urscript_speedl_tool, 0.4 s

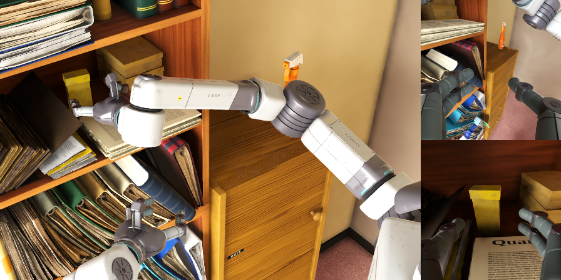R -258 709 1083, -56 23 79, 82 0 58, 77, tips 0 -47 146, 12 48 147, -12 48 147. L -90 809 818, 32 26 91, 94 0 -33, 49, tips 0 34 146, 12 -32 147, -12 -32 147. Camera 2281, 0 61 79, 100 0 0

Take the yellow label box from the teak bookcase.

speedl(in_tool([0.005, -0.012, 0.134, 0.00, 0.00, 0.00]), a=5) # right
rq_move(116) # right
set_thumb([0.000, 0.000, 0.000]) # right
set_index([0.000, -0.011, 0.000]) # right
set_middle([0.000, -0.011, 0.000]) # right
speedl(in_tool([0.000, -0.002, 0.002, 0.00, 0.00, 0.00]), a=5) # left
rq_move(154) # left
set_thumb([0.000, 0.000, 0.000]) # left
set_index([0.000, 0.000, 0.000]) # left
set_middle([0.000, 0.000, 0.000]) # left
